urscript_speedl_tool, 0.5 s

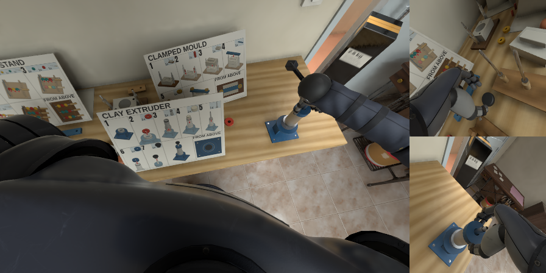R 363 558 339, 0 100 1, 90 0 44, 49, tips 13 15 124, 23 78 125, 6 78 126, -10 42 56, -22 41 51. L -619 690 232, 0 100 0, -46 0 -89, 45, tips 15 -17 125, 23 -77 126, 6 -77 125, -10 -40 66, -22 -39 59. Base. Head 18 68. Camera 759, 0 93 37, 100 0 0

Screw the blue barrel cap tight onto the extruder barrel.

speedl(in_tool([-0.002, -0.001, -0.002, 0.00, 0.01, 0.05]), a=5) # right
rq_move(165) # right
set_thumb([0.003, 0.002, -0.001]) # right
set_index([0.000, 0.000, 0.000]) # right
set_middle([0.000, 0.000, 0.000]) # right
set_ring([0.000, 0.000, 0.000]) # right
set_little([0.000, 0.000, 0.000]) # right
speedl(in_tool([0.000, 0.000, 0.000, 0.00, 0.00, 0.00]), a=5) # left
rq_move(135) # left
set_thumb([0.000, 0.000, 0.000]) # left
set_index([0.000, 0.000, 0.000]) # left
set_middle([0.000, 0.000, 0.000]) # left
set_ring([0.000, 0.000, 0.000]) # left
set_little([0.000, 0.000, 0.000]) # left
set_base([0.000, 0.000, 0.000])
set_head([0.00, 0.00])
